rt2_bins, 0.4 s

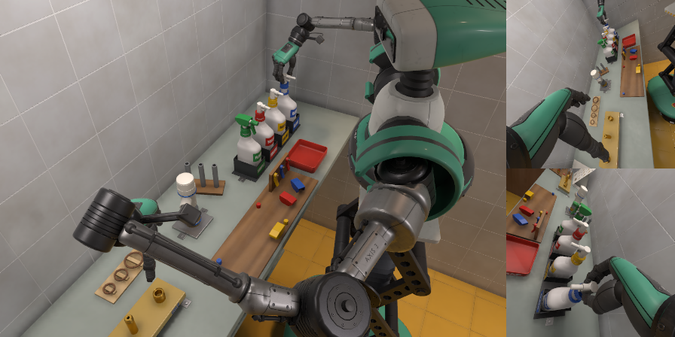R 379 -578 1054, 1 0 -100, 65 76 1, 13, tips 15 32 124, 23 60 125, 6 59 125, -10 43 55, -22 42 51. L 438 422 1259, 0 1 -100, -35 94 0, 96, tips 15 12 123, 21 -106 124, 4 -106 125, -13 -107 122, -28 -104 102. Base. Camera 156 784 1823, 19 -72 -67, -97 -24 -2

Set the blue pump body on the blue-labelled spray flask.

0 128 128 122 128 128 128 255 128 128 128 128 128 128 128 128 128 128 128 128 128 128 128 128 128 128 128 128 128 0 128 128 128 128 128 128 128 128 128 128 128 128 128 128 128 128 128 128
